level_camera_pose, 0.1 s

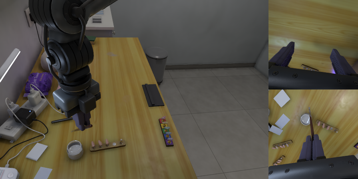R -111 384 321, 0 100 0, 65 0 76, 7. L 71 425 51, -12 99 -2, 16 0 -99, 94. Base. Camera 540, 4 63 78, 100 -7 0
R472596330500600500565500576007 L518606263488599498516500401094 B500500500

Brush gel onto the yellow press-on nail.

R470595325500600500582500558000
